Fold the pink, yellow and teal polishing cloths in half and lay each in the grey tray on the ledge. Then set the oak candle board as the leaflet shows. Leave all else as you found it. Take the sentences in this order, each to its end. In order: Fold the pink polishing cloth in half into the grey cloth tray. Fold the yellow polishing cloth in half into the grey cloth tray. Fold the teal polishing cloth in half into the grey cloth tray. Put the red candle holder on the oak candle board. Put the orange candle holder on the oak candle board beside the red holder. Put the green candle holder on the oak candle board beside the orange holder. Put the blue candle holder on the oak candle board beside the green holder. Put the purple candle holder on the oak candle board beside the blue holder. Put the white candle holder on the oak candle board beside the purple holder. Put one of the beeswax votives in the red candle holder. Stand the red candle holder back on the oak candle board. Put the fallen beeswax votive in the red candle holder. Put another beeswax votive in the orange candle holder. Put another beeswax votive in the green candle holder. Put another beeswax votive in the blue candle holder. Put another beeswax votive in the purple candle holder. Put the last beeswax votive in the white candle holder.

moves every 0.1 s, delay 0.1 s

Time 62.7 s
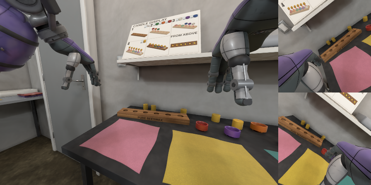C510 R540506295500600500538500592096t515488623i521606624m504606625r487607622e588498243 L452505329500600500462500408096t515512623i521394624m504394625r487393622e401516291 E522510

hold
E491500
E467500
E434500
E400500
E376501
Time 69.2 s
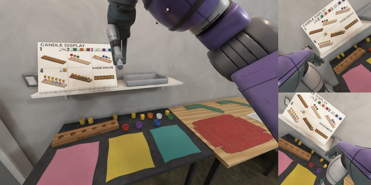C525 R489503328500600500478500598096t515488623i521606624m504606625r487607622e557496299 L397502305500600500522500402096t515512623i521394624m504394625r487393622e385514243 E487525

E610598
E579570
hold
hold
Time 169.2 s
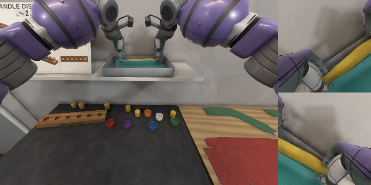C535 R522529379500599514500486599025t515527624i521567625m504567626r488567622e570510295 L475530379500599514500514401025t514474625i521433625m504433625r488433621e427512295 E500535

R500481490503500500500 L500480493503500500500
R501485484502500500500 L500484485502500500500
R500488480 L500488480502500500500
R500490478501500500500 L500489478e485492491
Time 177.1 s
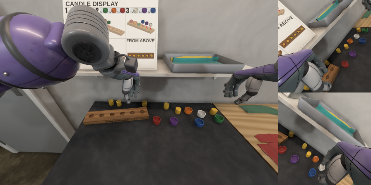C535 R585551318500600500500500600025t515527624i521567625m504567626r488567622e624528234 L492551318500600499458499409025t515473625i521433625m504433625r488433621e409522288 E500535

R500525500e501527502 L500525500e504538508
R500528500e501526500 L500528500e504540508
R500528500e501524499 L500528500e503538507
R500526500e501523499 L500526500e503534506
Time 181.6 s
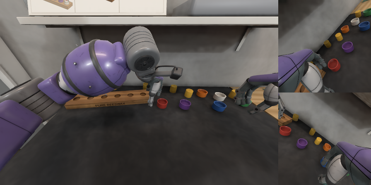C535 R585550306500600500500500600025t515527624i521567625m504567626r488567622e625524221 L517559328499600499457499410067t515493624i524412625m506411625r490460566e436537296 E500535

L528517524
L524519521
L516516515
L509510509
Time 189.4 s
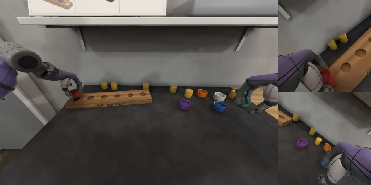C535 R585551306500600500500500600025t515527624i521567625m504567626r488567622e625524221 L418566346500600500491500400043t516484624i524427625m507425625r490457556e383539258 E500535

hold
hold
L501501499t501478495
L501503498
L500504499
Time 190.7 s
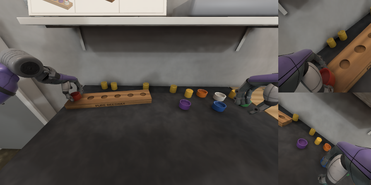C535 R585551306500600500500500600025t515527624i521567625m504567626r488567622e625524221 L418570345500600500491500400043t516484624i524427625m507425625r490457556e382540256 E500535

L500502500
L500501500t500478495
hold
hold
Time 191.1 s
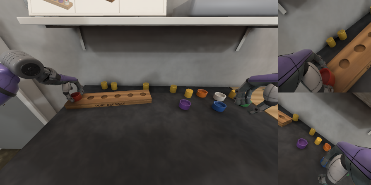C535 R585551306500600500500500600025t515527624i521567625m504567626r488567622e625524221 L418570345500600500491500400043t515484624i524427625m507425625r490457556e382541256 E500535

L500501500
L500502500
L500503500
L500504500
hold
L500504500
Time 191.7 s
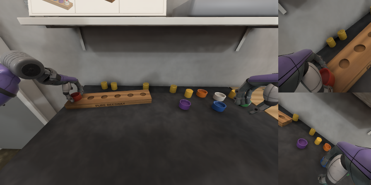C535 R585551306500600500500500600025t515527624i521567625m504567626r488567622e625524221 L418571345500600500491500400043t514484624i524427625m507425625r490457556e382541256 E500535

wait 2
L500502500
L500500500
L500499500t503477496
L500498500
L500497500
L500497500
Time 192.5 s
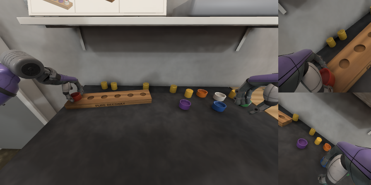C535 R585551306500600500500500600025t515527624i521567625m504567626r488567622e625524221 L418570345500600500491500400043t515484624i524427625m507425625r490457556e382541256 E500535

L500498500
hold
hold
L500497500t502473494i498513498m500512497
L500495500t503466491i498516496m499516495
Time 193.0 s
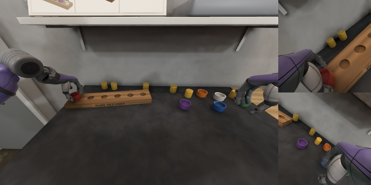C535 R585551306500600500500500600025t515527624i521567625m504567626r488567622e625524221 L418569345500600500491500400043t515484624i524427625m507425625r490457556e382541256 E500535

L500494500t503465490i498517496
L500496500t503464489i498519495m499518494
L500498500
hold
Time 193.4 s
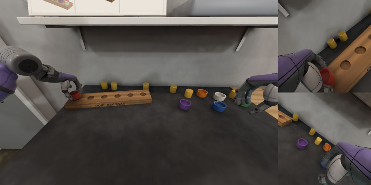C535 R585551306500600500500500600025t515527624i521567625m504567626r488567622e625524221 L418568345500600500491500400042t515483624i524427625m506425625r490457556e382540257 E500535

L500501500m500519494
L500502500
L500504500
L500504500
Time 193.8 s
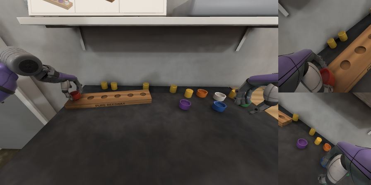C535 R585551306500600500500500600025t515527624i521567625m504567626r488567622e625524221 L418568345500600500491500400042t516483624i525427625m507425625r490457556e382540257 E500535

L500504500
L500503500
L500502500
hold
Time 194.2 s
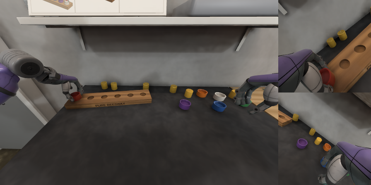C535 R585551306500600500500500600025t515527624i521567625m504567626r488567622e625524221 L418570345500600500491500400042t515483624i525428625m507425625r490457556e382541256 E500535

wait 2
L500502500
L500504500
L500504500
L500506500
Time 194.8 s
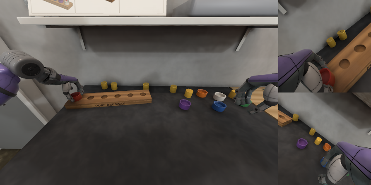C535 R585551306500600500500500600025t515527624i521567625m504567626r488567622e625524221 L418570345500600500491500400042t515483624i525428625m507426625r490457556e382541256 E500535

L500508500
L500509500
L500510500
L500511500
hold
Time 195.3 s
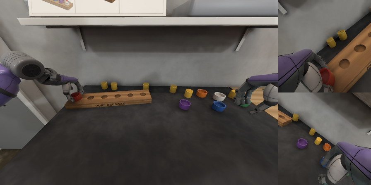C535 R585551306500600501500499600025t515527624i521567625m504567626r488567622e625524221 L418571346500600501491501400041t515483624i525428625m507426625r490457556e382541257 E500535

R499500501
L499511499
hold
hold
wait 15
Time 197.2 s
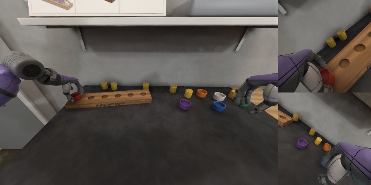C535 R585551306500600501500499600025t515527624i521567625m504567626r488567622e625524221 L418571346500600501491501400041t515483624i525428625m507426625r490457556e382541256 E500535

hold
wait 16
L499514499
L498516498
L498518498
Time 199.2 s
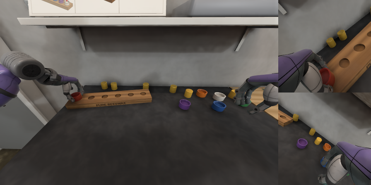C535 R585550306500600501500499600025t515527624i521567625m504567626r488567622e625524221 L418571346500600501491501400041t515483624i525428625m507426625r490457556e382542256 E500535

L498519499
L498521499
L498522498
L498522498
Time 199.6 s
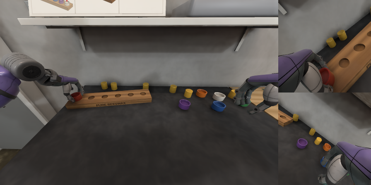C535 R585551306500600501500499600025t515527624i521567625m504567626r488567622e625524222 L418571346500600502491502400041t516483624i525429625m507426624r490457556e382542256 E500535

hold
hold
L498517499
L499512499
L499508499
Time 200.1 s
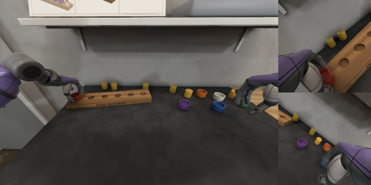C535 R585551306500600501500499600025t515527624i521567625m504567626r488567622e625524222 L418571346500600502491502400041t516483624i525429625m506426624r490457556e382542256 E500535

L499504499
L499502499
L499501499
L499501499
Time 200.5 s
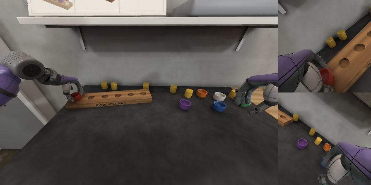C535 R585550306500600500500500600025t515527624i521567625m504567626r488567622e625524221 L418571345500600500491500400041t516483624i525428625m507426625r490457556e382542256 E500535

L499500499
hold
L499500500
L499500500
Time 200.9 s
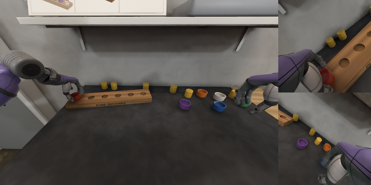C535 R585550306500600500500500600025t515527624i521567625m504567626r488567622e625524221 L418570345500600500491500400041t516483624i525428625m507426625r490457556e382541256 E500535

Le499495500
hold
hold
hold
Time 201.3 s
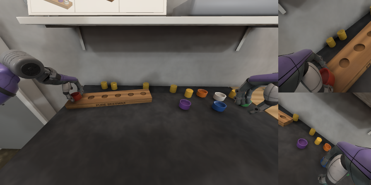C535 R585550306500600500500500600025t515527624i521567625m504567626r488567622e625524221 L418570345500600500491500400041t516483624i525428625m507426625r490457556e382540256 E500535

L499499500
hold
hold
L500499499
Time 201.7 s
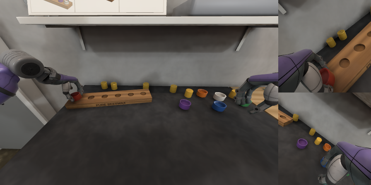C535 R585550306500600500500500600025t515527624i521567625m504567626r488567622e625524221 L418570345500600500491500400041t516483624i525428625m507426625r490457556e382540256 E500535

hold
hold
hold
hold
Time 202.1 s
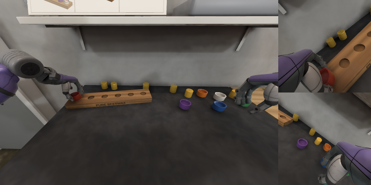C535 R585550306500600500500500600025t515527624i521567625m504567626r488567622e625524221 L418570345500600500491500400041t516483624i525428625m507426625r490457556e382540256 E500535

L500498500
L500497500
hold
hold
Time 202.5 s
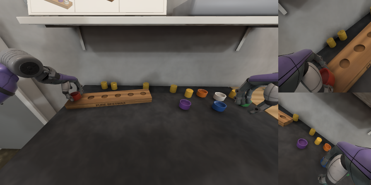C535 R585550306500600500500500600025t515527624i521567625m504567626r488567622e625524221 L418569345500600500491500400041t516483624i525428625m507426625r490457556e382540256 E500535

hold
L500501500
L501503500
L501503500
L500503500
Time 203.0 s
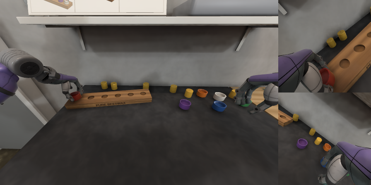C535 R585550306500600500500500600025t515527624i521567625m504567626r488567622e625524221 L418570345500600500491500400041t516483624i525428625m507426625r490457556e382540256 E500535

hold
hold
L500501500t502472494i498513497m499514496
Lt500490499i499504499m500505499
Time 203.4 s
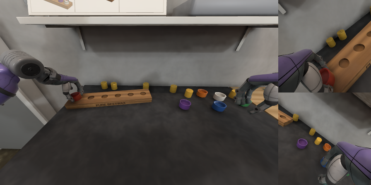C535 R585550306500600500500500600025t515527624i521567625m504567626r488567622e625524221 L418570345500600500491500400041t516483624i525428625m507426625r490457556e382540256 E500535

Lt500501500i500499500m500499500
Lt500501500
Lt500501500i500498500m500498500
Lt500501500i500498500m500498500
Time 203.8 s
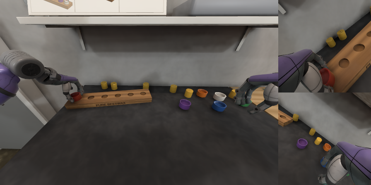C535 R585550306500600500500500600025t515527624i521567625m504567626r488567622e625524221 L418570345500600500491500400045t516486624i525427625m506424625r490457556e382540256 E500535

Lt500504499i500494500m500494500r500501502
Lt500508499i499489500m500490500r500501505
Lt500508500i499488500m500490500r500501505
Lr500501506
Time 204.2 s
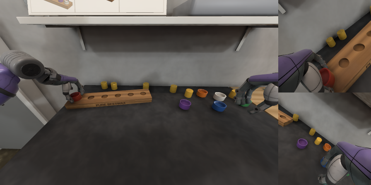C535 R585550306500600500500500600025t515527624i521567625m504567626r488567622e625524221 L418570345500600500491500400055t515490624i525421625m506419625r490458558e382540256 E500535

Lt500501501r500501505
Lr500501504
Lr500501503
hold
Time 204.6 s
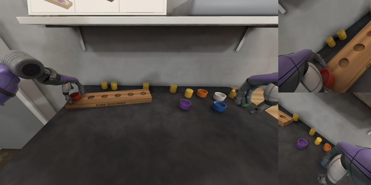C535 R585550306500600500500500600025t515527624i521567625m504567626r488567622e625524221 L418570345500600500491500400067t515494625i524413625m506412625r490459564e382540256 E500535

Lr500500501
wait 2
L500491500
L500482499
L497472496500502500500
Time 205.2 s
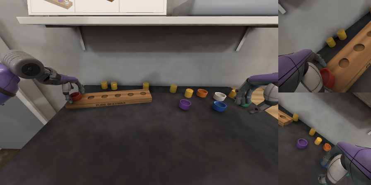C535 R585550306500600500500500600025t515527624i521567625m504567626r488567622e625524221 L418569345500600500491500400067t515494625i524413625m506412625r490460566e382540256 E500535

L493467492500505500500
L485474482500509500500
L478485473500512500500
L475492469500515500500
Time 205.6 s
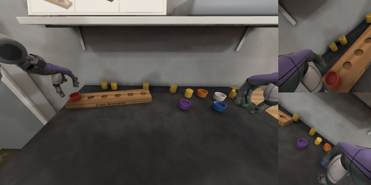C535 R585550306500600500500500600025t515527624i521567625m504567626r488567622e625524221 L415557341500600500484500401067t515494625i524413625m506412625r490460566e381536254 E500535

L474494469500516500500
L475494469499515500500
L475494469499515499500
L474493468500515499500
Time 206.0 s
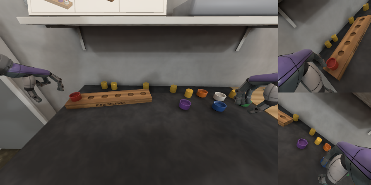C535 R585550306500600500500500600025t515527624i521567625m504567626r488567622e625524221 L404554328499600500462500407067t515494625i524413625m506412625r490460566e375533240 E500535

L475494470500514500500
L481495477499511500500
L488497486499507500500
L494499493499504500500
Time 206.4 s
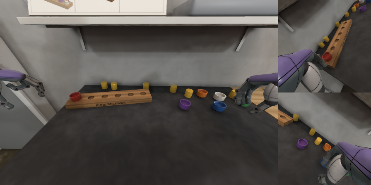C535 R585550306500600501500499600025t515527624i521567625m504567626r488567622e625524221 L394552316500600500445500417067t515494625i524413625m506412625r490460566e373529228 E500535

hold
hold
hold
hold
hold
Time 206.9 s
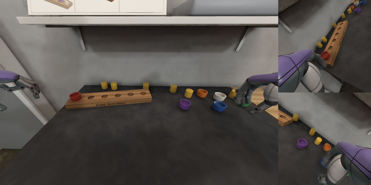C535 R585550306500600500500500600025t515527624i521567625m504567626r488567622e625524221 L393551314500600500442500419067t515494625i524413625m506412625r490460566e373529227 E500535

L499501500
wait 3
Rt500499501i500502501
Rt500491502i501512503m500506501r500495497
Rt500478502i501525502m500519502r501481485
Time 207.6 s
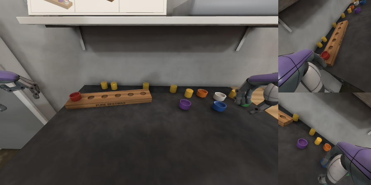C535 R585550306500600500500500600027t515526625i521568626m504567626r488567622e625524221 L393552314500600499442500418067t515494625i524413625m506412625r490460566e373529227 E500535

Rt500468499i502530499m501530501r502472464
Rt500470497i502526497m502532499r502479454
Ri501516497m502522498r501492462
Rr501501480
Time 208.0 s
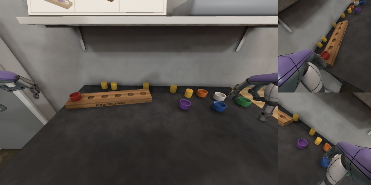C535 R585550306500600500500500600096t515491624i524604625m506603626r490539574e625524221 L393552314500600499442500418067t515494625i524413625m506412625r490460566e373529227 E500535

Rr500501492
hold
R501501505t500509501i500494500m500495499
R501504514500499500500t500515501i500489500m500489499
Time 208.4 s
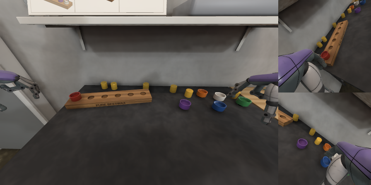C535 R585550306500600500500500600096t515488623i523604625m506606626r490540566e625524221 L393552314500600499442500418067t515494625i524413625m506412625r490460566e373529227 E500535

R502507525500497500500t500515501i500488500m500489500
R504510536500496500500t500505500i501495500m500488500
R504511542500496500500t500504500i501495500m500495500
R504512543500496499500t500502500i500496500m500495500
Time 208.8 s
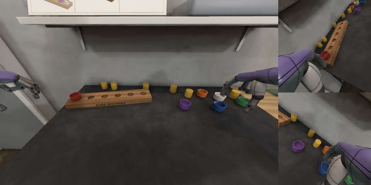C535 R586553318499600500496500600075t515503624i524593625m506592625r490540566e624533233 L393552314500600499442500418067t515494625i524413625m506412625r490460566e373529227 E500535

R504511543500495499500t500506500i500497500m501500500
R504512544500495499500t500509500i499496500m500497500r500501498
R504511544500496500500t500499500i500499500m500499500r501500500
R504511544501496500500t500497500
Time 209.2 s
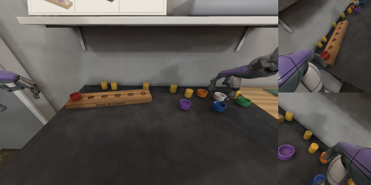C535 R588558337500600499489501599064t515510624i523588625m506589625r490540565e618544251 L393552314500600499442500418067t515494625i524413625m506412625r490460566e373529227 E500535

R503511539501496499500r500500501
R502510530i500501500
R501508524501499499500e495489511
R500508521501499500500e502473505
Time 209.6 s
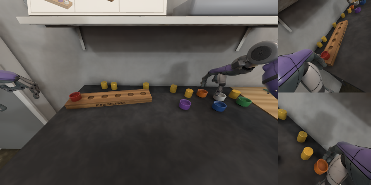C535 R589563353500600499484501599068t515505624i524588625m506589625r490540566e610545264 L393552314500600499442499418067t515494625i524413625m506412625r490460566e373529227 E500535

R502508518501499500500e505466500
R502508515e503469500
R503506510e501477501
R502503505e501487499
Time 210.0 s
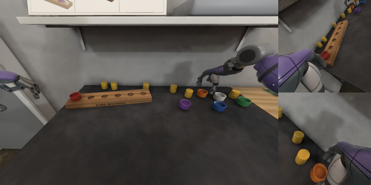C535 R589566359501600499483501598068t515505624i524588625m506589625r490540566e611535265 L393552314500600499442499418067t515494625i524413625m506412625r490460566e373529227 E500535

hold
hold
hold
hold
R500502500
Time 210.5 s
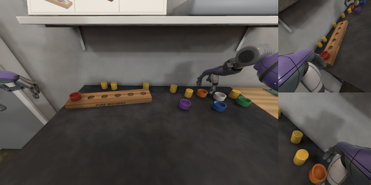C535 R589567360500600500483500599068t515505624i524588625m506589625r490540566e611532265 L393551314500600499442500418067t515494625i524413625m506412625r490460566e373529227 E500535

R500506500
R500510500
R500512500
R501512500
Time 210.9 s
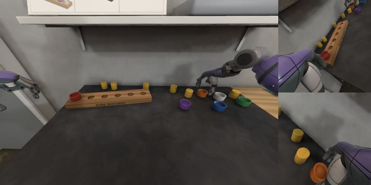C535 R589570360500600500483500599068t515505624i524588625m506589625r490540566e611533265 L393552314500600499442500418067t515494625i524413625m506412625r490460566e373529227 E500535

R501513500
R500510500
R500506500
hold
